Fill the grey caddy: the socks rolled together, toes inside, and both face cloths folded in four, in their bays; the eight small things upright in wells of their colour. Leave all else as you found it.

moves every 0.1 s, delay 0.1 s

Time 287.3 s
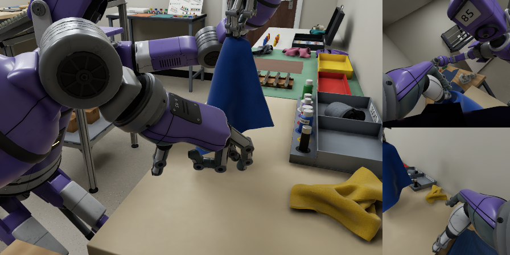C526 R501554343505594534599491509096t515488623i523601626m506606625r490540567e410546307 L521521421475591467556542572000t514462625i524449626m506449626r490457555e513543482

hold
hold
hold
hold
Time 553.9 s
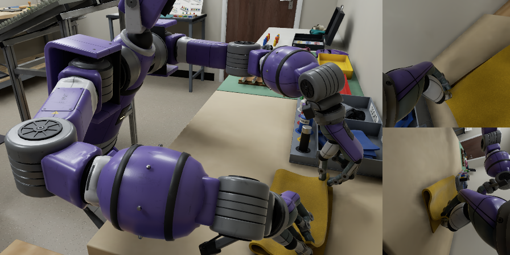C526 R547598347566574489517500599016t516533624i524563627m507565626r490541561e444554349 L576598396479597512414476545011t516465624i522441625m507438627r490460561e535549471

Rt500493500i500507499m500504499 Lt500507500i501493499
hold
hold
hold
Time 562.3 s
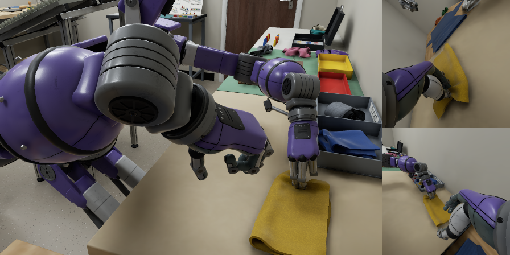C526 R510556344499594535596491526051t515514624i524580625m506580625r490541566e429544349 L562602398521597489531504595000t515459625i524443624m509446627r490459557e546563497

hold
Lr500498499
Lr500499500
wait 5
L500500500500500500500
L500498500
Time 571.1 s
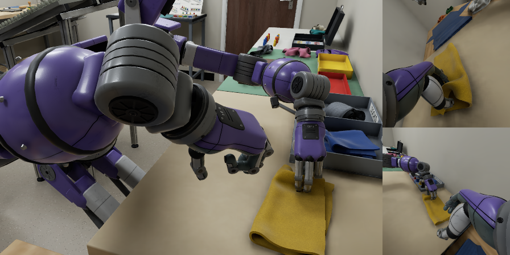C526 R510556344499594535596491526051t515514624i524580625m506580625r490541566e429544349 L563602399509599494525503597032t515476624i524429625m506430625r490460566e545563494

Lt500496500i500504500m500504500
Lt500496500m500504500
Lt500496500i500504500m500504500
Lt500496500m500504500
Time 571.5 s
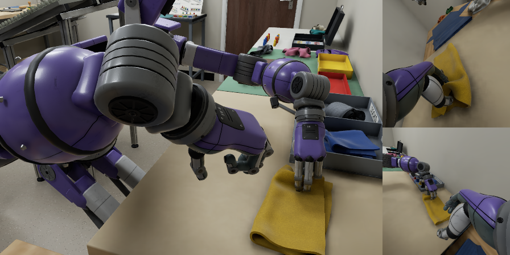C526 R510556344499594535596491526051t515514624i524580625m506580625r490541566e429544349 L563602399509599494525503597025t515473624i524431625m506433625r490460566e545563494

Lt500496500i500504500m500505500
Lt500496500i500504500m500505500
L501506502t500496500i500504500m500505500
Lt500495500i500504500m500505500
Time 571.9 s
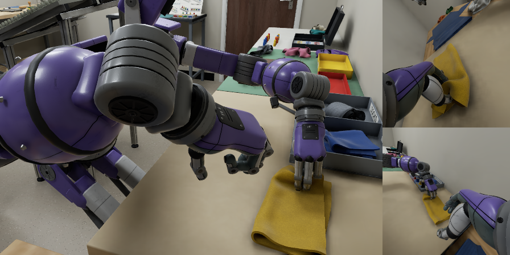C526 R510556344499594535596491526051t515514624i524580625m506580625r490541566e429544349 L563602399509599494525503597018t515469625i524434625m507438626r490460566e545563494

L501505502t500495500i500502500m500506500
Lt500494499i500499500m500506499
Lt500493499i500499500m500507499
Lt500493499m500502499
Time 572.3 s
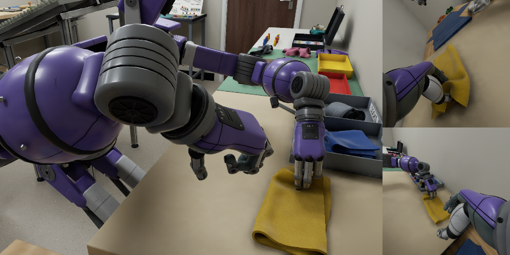C526 R510556344499594535596491526051t515514624i524580625m506580625r490541566e429544349 L563602399509599494525503597014t515467625i524434625m507440626r490460566e545563494

Lt501494498i500502500m499505498
Lt502483494i499508498m499510495r500500498
Lt503474489i498513496m499515493r500500497
Lt503474488i498513496m499515493
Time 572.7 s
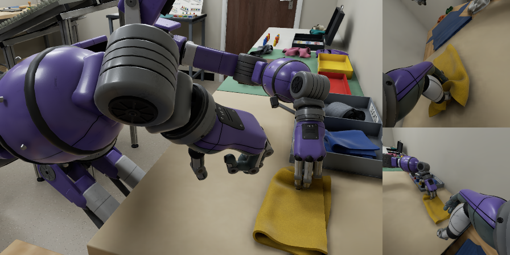C526 R510556344499594535596491526051t515514624i524580625m506580625r490541566e429544349 L563602399510599495525503597004t516460623i523438624m507443625r490460564e545563494

Lr500500497
Lt502477489i499510497r500500497
hold
L500505501m499515493r500499497
Lt502476489
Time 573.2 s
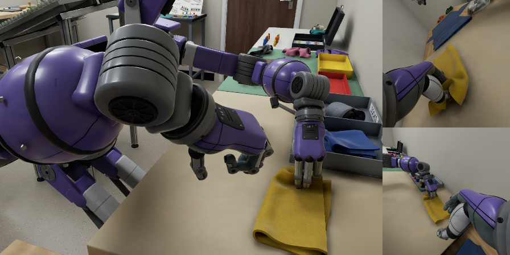C526 R510556344499594535596491526051t515514624i524580625m506580625r490541566e429544349 L563602399510599495525503597002t516459623i523439624m507443625r490460561e545563494

Li499510497r500499497
Lr500499497
L500506501
Lr500499499
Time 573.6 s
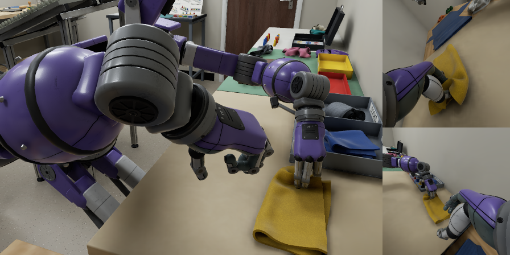C526 R510556344499594535596491526051t515514624i524580625m506580625r490541566e429544349 L563602399510599495525503597002t517459623i524440624m509444625r490458557e545563494

L500505501
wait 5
L500500500500500500500
L500499501
L500495501t501475488i498510496
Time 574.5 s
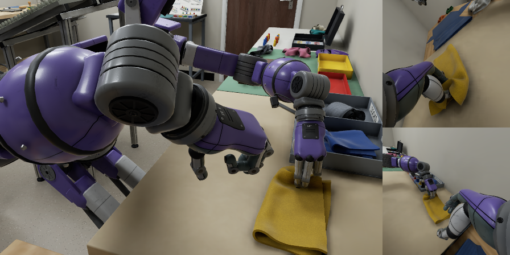C526 R510556344499594535596491526051t515514624i524580625m506580625r490541566e429544349 L563602399510599494525503597002t517459623i524441624m509444626r490457556e546563494

L500490501499500499500m496515492
L500485500498500499500
L501482500498500499500
L501483500498501499500
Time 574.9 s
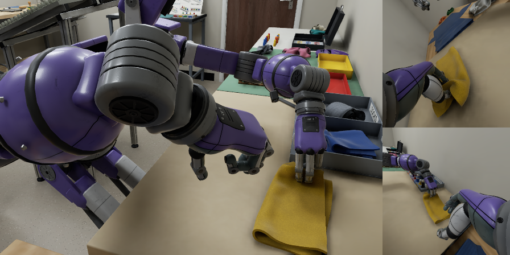C526 R510556344499594535596491526051t515514624i524580625m506580625r490541566e429544349 L563596399511599492525505597001t516459623i523441624m504445625r490457556e546561495

L500487500
L500491500499500500500
L500495500
L500498500
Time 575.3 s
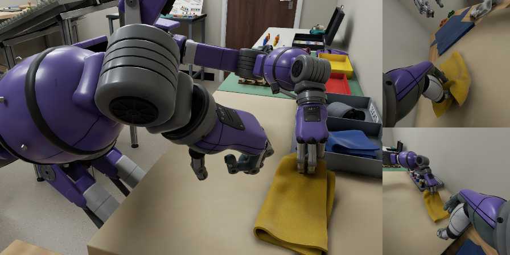C526 R510556344499594535596491526051t515514624i524580625m506580625r490541566e429544349 L563592399511599490526506596001t516459623i523441624m504445625r490457556e547559496

L500499500
hold
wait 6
L500497500
L500494499499500499500
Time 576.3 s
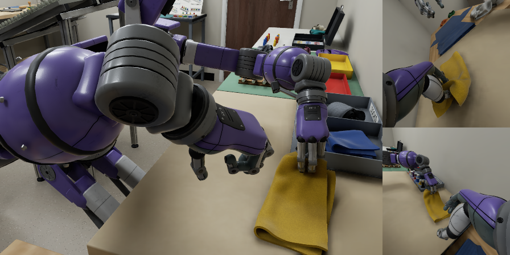C526 R510556344499594535596491526051t515514624i524580625m506580625r490541566e429544349 L563591399511599491526506596001t516459623i523441624m504445625r490457556e547559496

L500490498498500499500
L500486498498500499500
L500481498497500499500
L501478498497500499500
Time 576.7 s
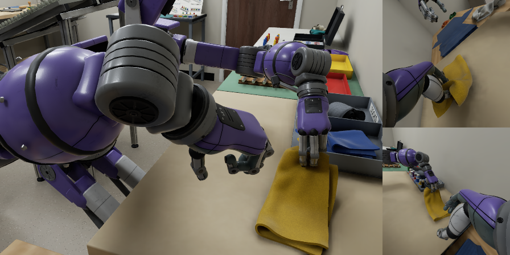C526 R510556344499594535596491526051t515514624i524580625m506580625r490541566e429544349 L563585398513598487526509596001t516459623i523441624m504445625r490457556e547557496

L501475497496500499500e501488501
L501472496496500499500e501484499
L503471498496500498500
L504471498495500498500
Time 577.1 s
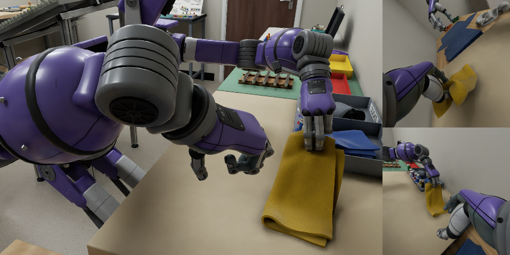C526 R510556344499594535596491526051t515514624i524580625m506580625r490541566e429544349 L564573397515597481526514595001t516459623i523441624m504445625r490457556e547551496

L505471499495500499500
L506471500495500499500
L507473500495500499500
L509472501495500499500
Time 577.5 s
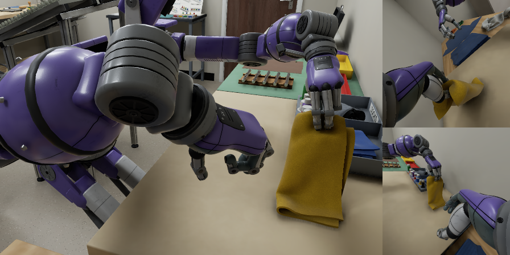C526 R510556344499594535596491526051t515514624i524580625m506580625r490541566e429544349 L567560396517595474526521594001t516459623i523441624m504445625r490457556e547547496

L510473502496499499500
L511472502495499499500
L511472503495500499500
L512474504495500499500
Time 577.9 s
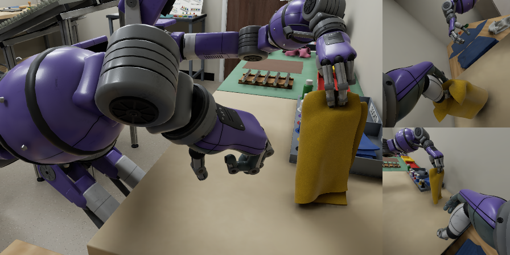C526 R510556344499594535596491526051t515514624i524580625m506580625r490541566e429544349 L571549397518593468526527593001t516459623i523440624m504445625r490457556e547543495

L514475506495499499500
L515477508495499499500e500488503
L517479510494499499500
L519482512494499499500
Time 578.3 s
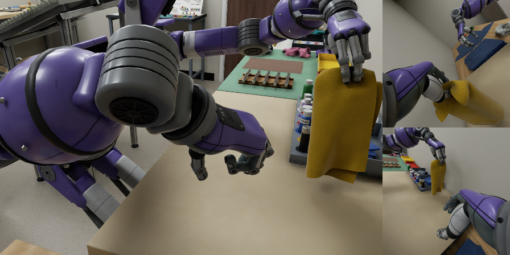C526 R510556344499594535596491526051t515514624i524580625m506580625r490541566e429544349 L577538400519590461526533591000t516458623i523440624m504445625r490457556e546538495

L521485514495499499500m501514493
L522488516495499500500
L522491517495499500500
L522494518496499499500
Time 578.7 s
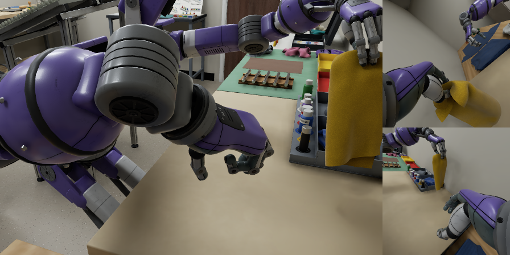C526 R510556344499594535596491526051t515514624i524580625m506580625r490541566e429544349 L587532406520587454525541588000t516458623i523440624m505445626r490457556e546536498

L522496519497499499500
L522496520497500500500
L520497521498500500500
L518499521499499500500
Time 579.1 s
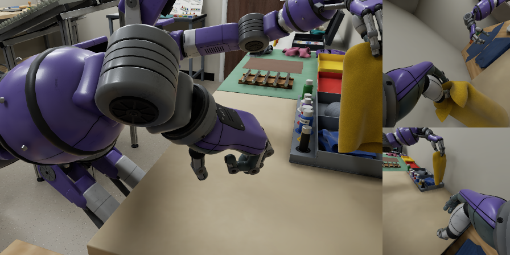C526 R510556344499594535596491526051t515514624i524580625m506580625r490541566e429544349 L597530416521584450525545586000t516458623i523440624m505445626r490457556e547535500

L515501521
L512503519501500499500
L510503515
L507502512
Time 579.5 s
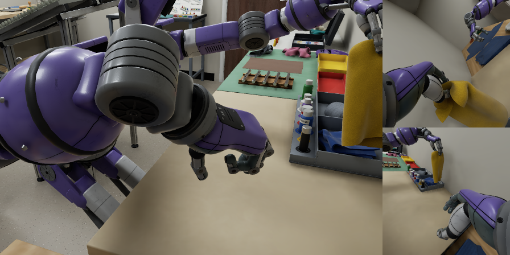C526 R510556344499594535596491526051t515514624i524580625m506580625r490541566e429544349 L603531424522584450525545586000t516458623i524440624m505445626r490457556e547534502

L505502509501500500500
L503501505
L501500502
hold
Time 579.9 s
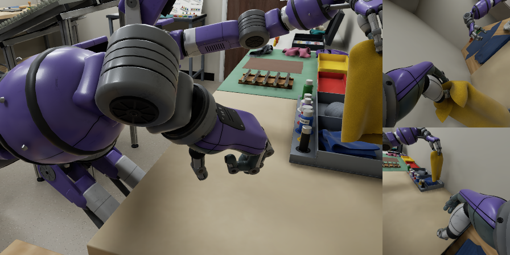C526 R510556344499594535596491526051t515514624i524580625m506580625r490541566e429544349 L605531426522584451525544586000t516458623i523440624m505445626r490457556e547533503

hold
hold
hold
hold
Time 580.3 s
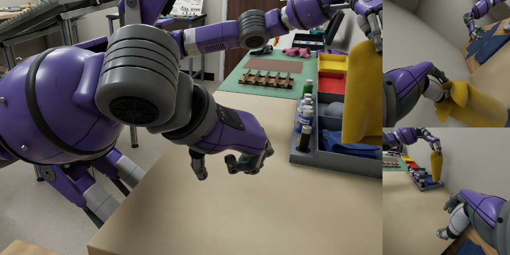C526 R510556344499594535596491526051t515514624i524580625m506580625r490541566e429544349 L605531426522584451525544586000t516458623i523440624m505445626r490457556e547534503

hold
hold
hold
hold
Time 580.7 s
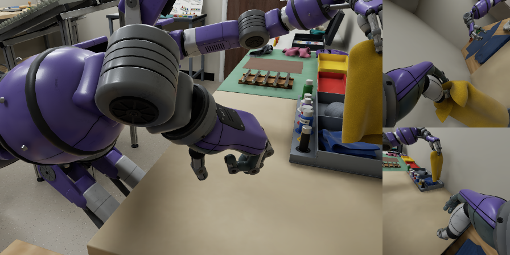C526 R510556344499594535596491526051t515514624i524580625m506580625r490541566e429544349 L605531426522584451525544586000t516458623i523440624m505445626r490457556e547534503

hold
hold
hold
hold
